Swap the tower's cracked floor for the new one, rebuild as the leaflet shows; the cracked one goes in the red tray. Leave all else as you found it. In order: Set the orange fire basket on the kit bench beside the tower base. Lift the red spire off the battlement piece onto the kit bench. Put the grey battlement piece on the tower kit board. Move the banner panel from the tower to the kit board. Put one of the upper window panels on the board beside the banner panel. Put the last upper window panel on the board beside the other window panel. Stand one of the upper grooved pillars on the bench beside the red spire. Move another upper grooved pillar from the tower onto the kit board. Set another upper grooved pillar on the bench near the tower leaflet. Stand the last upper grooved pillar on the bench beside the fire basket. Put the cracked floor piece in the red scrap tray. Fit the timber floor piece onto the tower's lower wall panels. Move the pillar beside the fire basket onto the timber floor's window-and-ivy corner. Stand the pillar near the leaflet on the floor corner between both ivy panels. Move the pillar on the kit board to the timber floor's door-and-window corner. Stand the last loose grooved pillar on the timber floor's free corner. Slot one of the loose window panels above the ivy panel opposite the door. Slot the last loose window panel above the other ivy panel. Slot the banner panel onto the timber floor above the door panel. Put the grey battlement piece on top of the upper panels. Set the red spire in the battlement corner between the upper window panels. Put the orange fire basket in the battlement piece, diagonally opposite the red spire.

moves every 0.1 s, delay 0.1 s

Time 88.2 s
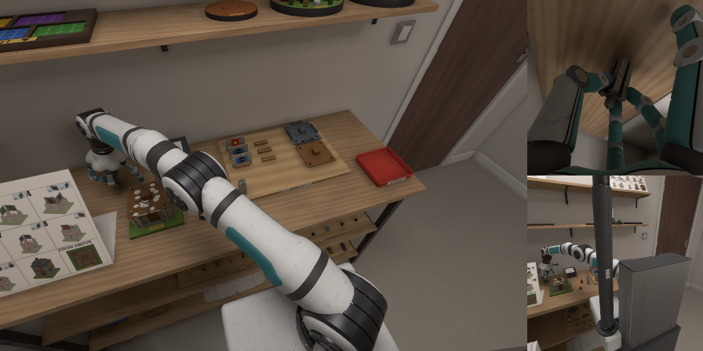C549 R365662386469595505482500402023t500482647i589471645m511516647r489516646l410471645e467590322 E482549

R502507499
hold
hold
hold
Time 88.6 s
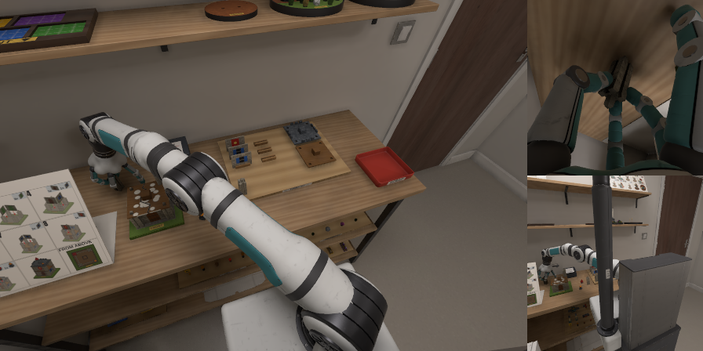C549 R365664386469595505482500402023t500482647i589471645m511516646r489516646l410471645e467591322 E482549

Rm497489495r503492496
hold
R502499499
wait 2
Rt500506497m498495498r501496498
R502498499t500501500m499500500r500500501
Rt500499500m500501500r500501500
Rm501501500r500501500
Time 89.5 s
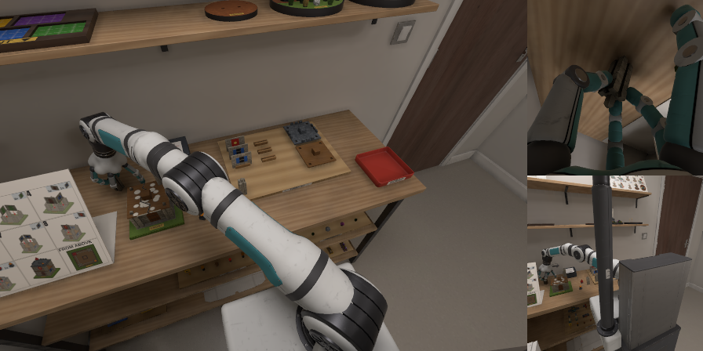C549 R366664386469595505482500402025t500480647i589471645m511517647r488517647l410471645e467590322 E482549

Rt500499499r499501499
Rt500499499i502500499m501501499l498500499
Rt500494500i503499499m504504500r497504500l497499499
R501497499t500492500i513496493m504505500r496505501l489496494
R501490499t500494500i516495490m503504500l487496492
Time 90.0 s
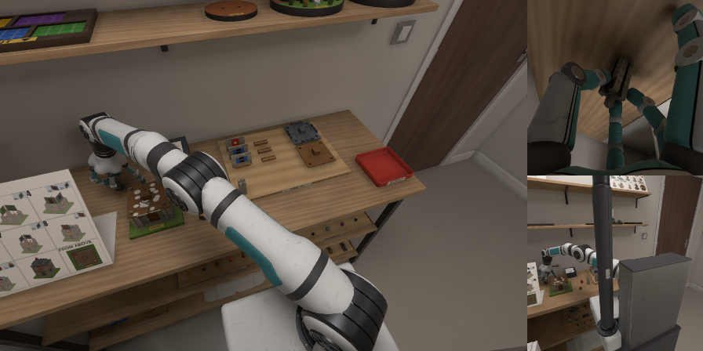C549 R365663386469595505482500402034t500475647i593470643m515521647r486520646l406470643e467590322 E482549

R502484499t500498500i515495490r498502500l487496492
R502480499500500500500i511496491l488496491
R502481499i508497494l490497492
R502485499i505498496
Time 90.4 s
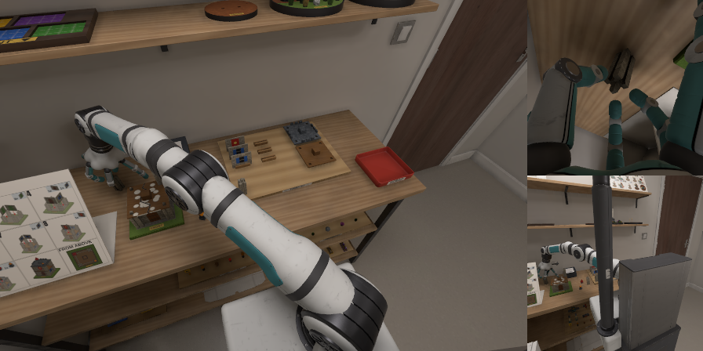C549 R366657386469595505482500402039t500473647i609464632m516522646r484522646l391465633e467589322 E482549

R501488499i503499497
R503491499l498499498
R504492498500499500500
R507491497500498499500i504499496
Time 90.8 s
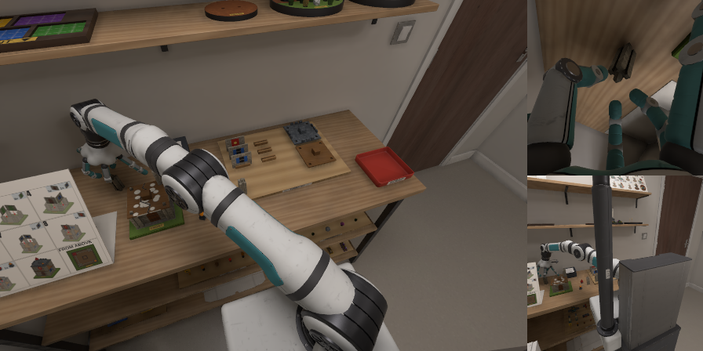C549 R366653386469595505482500402039t500473647i609464633m516523646r484522646l388464629e468587322 E482549

R511491496500498499500i504499496
R517489494501496499500
R524486491501494498500i504499496
R532481488501491497500i504499496
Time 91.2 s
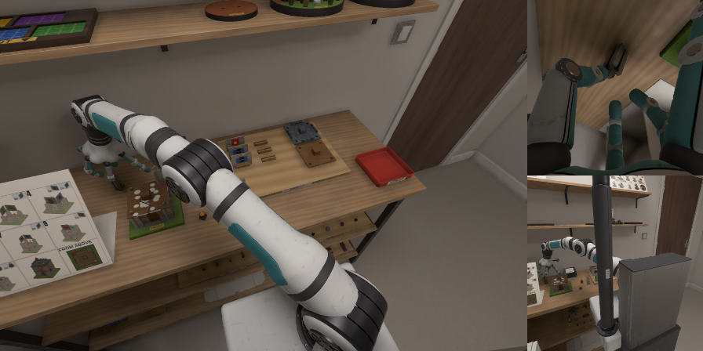C549 R372649384471596504488501401039t500473647i610465632m516523646r484522646l387463629e472577319 E482549

R540478487500488496500
R546475485500486496500
R549474484500485495500
R550475485500485495500
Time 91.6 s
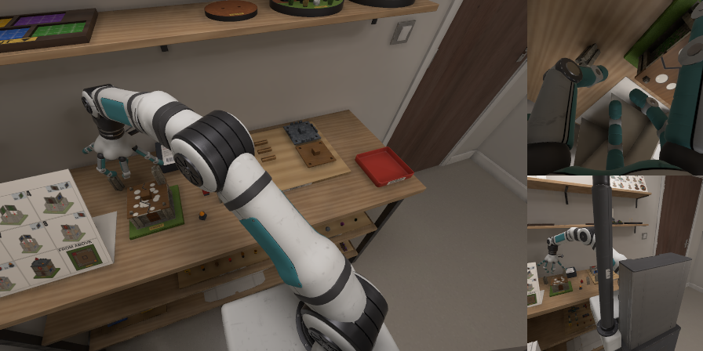C549 R391639377476597500508502400039t500473647i610465632m516523646r484522646l387463629e484558314 E482549

R549479489500485495500
R544484495500486496500
R537490501500488497500
R527497506499492498500
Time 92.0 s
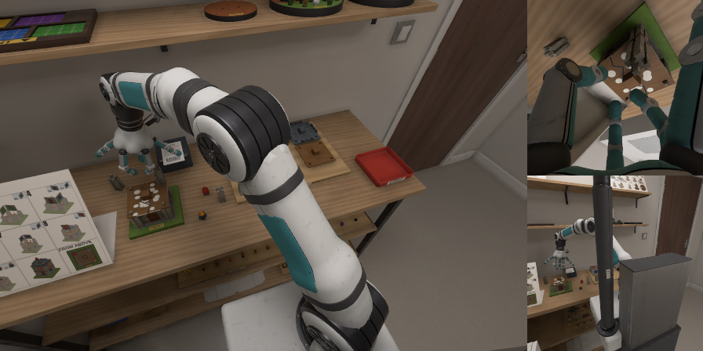C549 R409632375481598496528501404039t500473647i610465632m516523646r484522646l387463629e494548310 E482549

R518502506499495498500
R509502503500497498500
R504500501
hold
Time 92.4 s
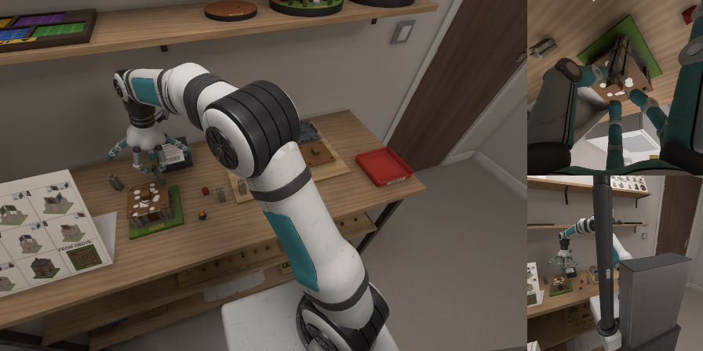C549 R414633377484599494533500406039t500473647i610465632m516523646r484522646l387463629e495548310 E482549

hold
R501507500
R501515500
R501518500
R502516500500500501500t500502500i502499497m500499500r500499500
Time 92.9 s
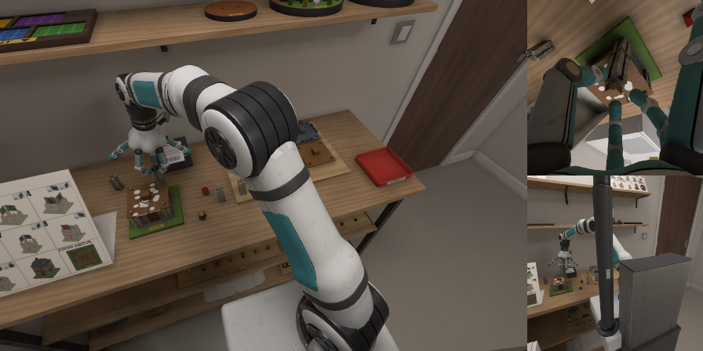C549 R414639377484599494533500406039t500473647i610465632m516523646r484522646l387463629e494549311 E482549

R502512500t500505500m498496500r502496500
R501507500t500505500
Rt500505500m497496500r503497500
Rt500505500m497496500r503497500
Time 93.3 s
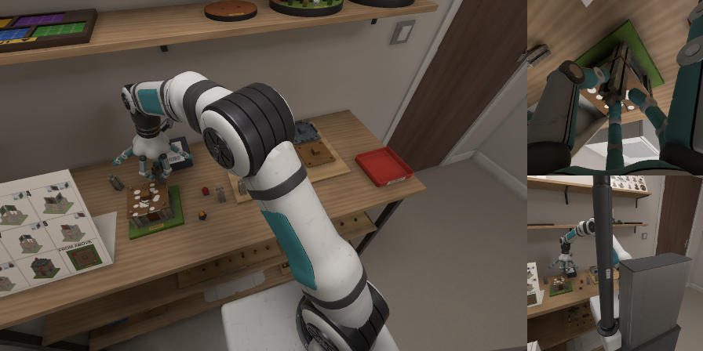C549 R414643377483598494533500406032t500477647i609465633m514520646r486519646l387463629e494550312 E482549

Rt500505500m497496500r503497500
R502499499t500505500m497496500r502496500
Rt500500499m500500499r501498500
Rt500505497i504499497m498496498r502497498l501500501
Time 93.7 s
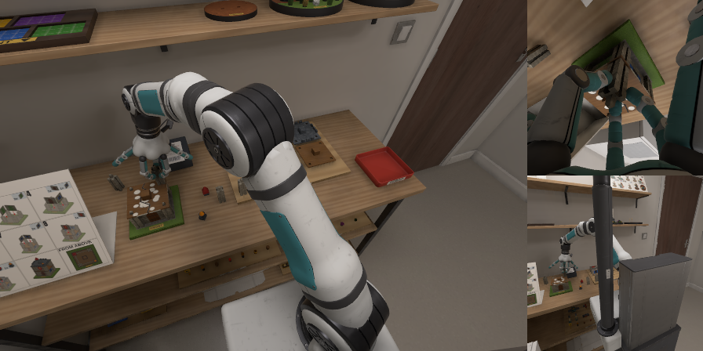C549 R414642377483598494533500406026t500480648i609465633m512517647r488517647l387463629e494550312 E482549

Rt500509495i501500499m496493496r504495496l505502505
Rt500513494i497501502m494491495r505493495l506502505
R501498499t500512494i494502505l506502505
R501493499i494502505l506502505
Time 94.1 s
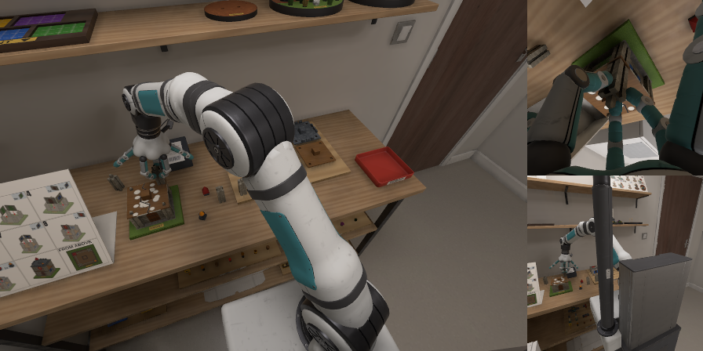C549 R414643377483598494533500406023t500482646i608465634m511517646r489516646l392465634e494550312 E482549

R501489499i494502505l506502505
R502488499i494502504m496490495l506502505
R502490499i494502504l506502504
R503492499
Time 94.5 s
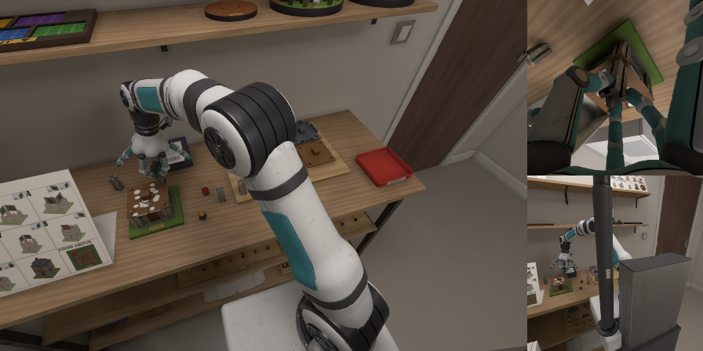C549 R414639377483598494533500406023t500482646i601468639m511517646r489516646l398467639e494549311 E482549

R506493498500501500500i495501503l501500501
R511494497500502500500i495501503l503501502
R515496495500503500500
R521499492500505500500l502501501
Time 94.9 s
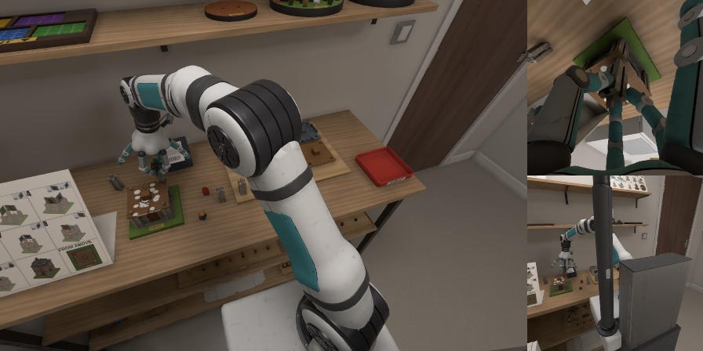C549 R417637376483598495531500405023t500482646i595469642m512517646r489516646l402468641e497546309 E482549

R528502489500507500500
R538507486500510499500i499501501l501500501
R545512483500512499500r503493497l503501501
R551517481500514500500i499500500l502501501
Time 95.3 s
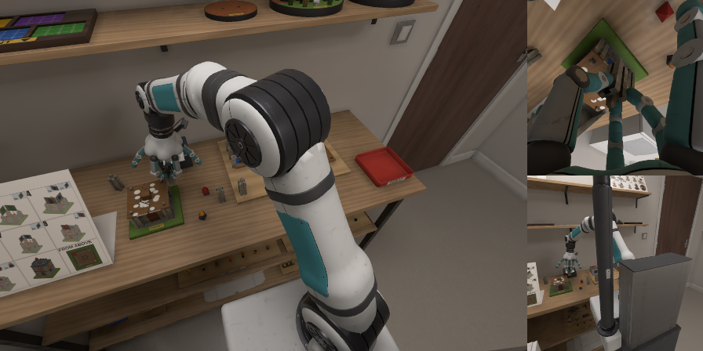C549 R430639371483599497519500402023t500482646i594469643m512517646r489516646l403468642e507539302 E482549

R554521478500515500500i501500499m496490495l500500499
R554524478500515500500i501500499l502501501
R550524478500514500500i499500500l503501502
R544523480500512499500i497501501l505501502
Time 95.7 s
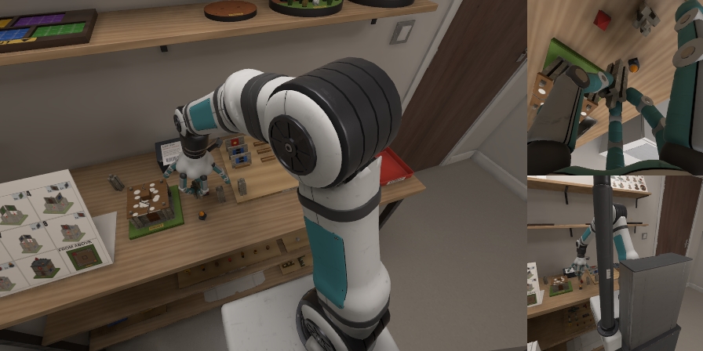C549 R452649362482598501497500400023t500482646i594470643m512517646r489516646l406470643e518533293 E482549

R537521482500510499500
R528519486500508500500t500510495i497501501l501500500
R520516490500505500500l501501500
R511514494500503500500
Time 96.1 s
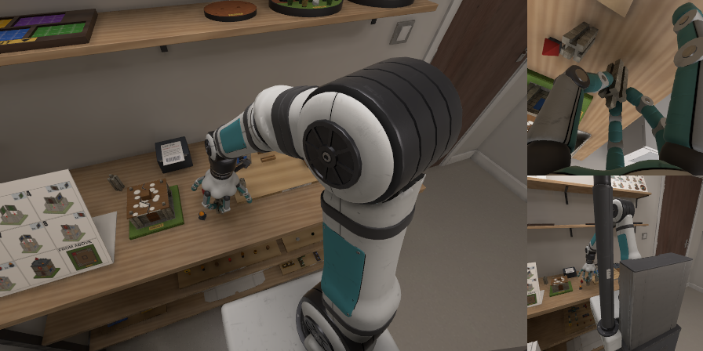C549 R466658356482598503483500401023t500482646i590471645m512517646r489516646l410470645e522532289 E482549

R505512498
R502509500
R501507499
hold
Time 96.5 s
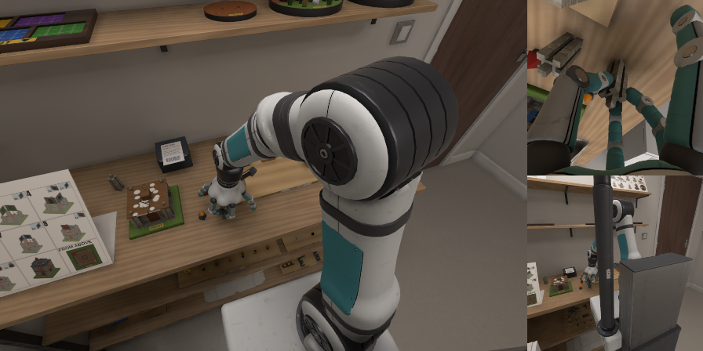C549 R468664355482598504481500402023t500482646i589471645m512517646r489516646l411471645e521532291 E482549

hold
hold
hold
Rm497489495r504494497
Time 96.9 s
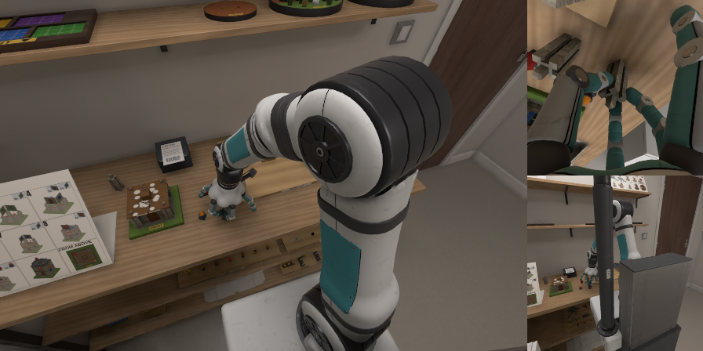C549 R468664355482598504481500402023t500482646i589471645m512517646r489516646l411471645e521532291 E482549

R501500500
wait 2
R501499500t500508496m497492497r503495498
Rt500503499m499497499r501498499
Rt500499500m500501500r499500500
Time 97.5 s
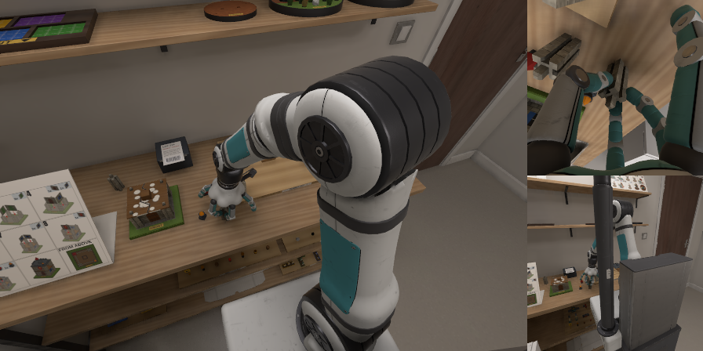C549 R468664355482598504481500402023t500482647i589471645m512517647r489517646l411471645e521532291 E482549

Rr499501500
Rm501501500
Rt500499500r499501500
Rt500497500i502499499m503502500r498502500l498499499
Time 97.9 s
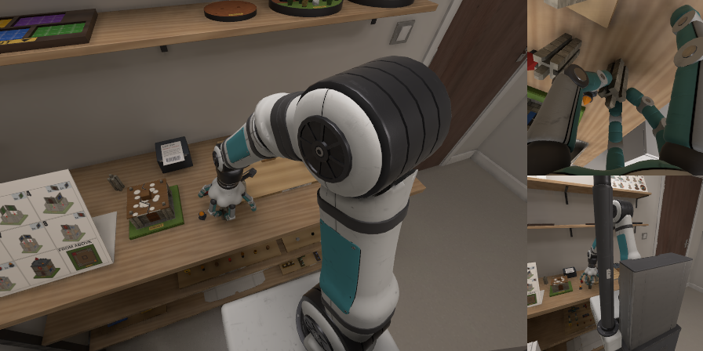C549 R467664355482598504481500402027t500480647i589471645m513518647r488518646l411471645e521532291 E482549

R501498500t500492500i509497495m505505500r496505500l491497496
R501491500i516495491m504504500l487496493
R501483499i516495490m502503500r498503500l484495490
R501480499t500499500i514495490l487496491
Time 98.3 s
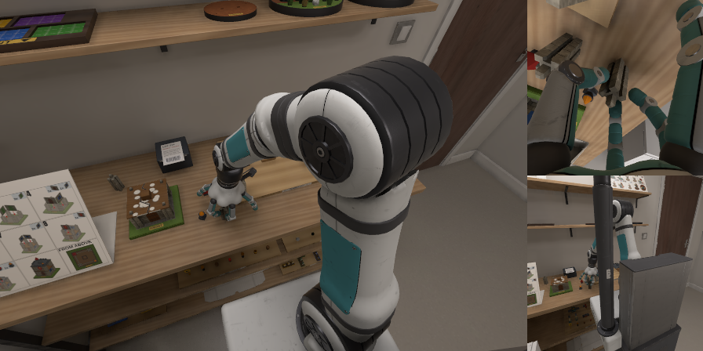C549 R468662355482598504481500402039t500473647i600468639m517522647r485522646l402468640e522532289 E482549

R501482499i509497493l489496491
R501486500i506498495l493497494
R500489500i503499497
R499492500
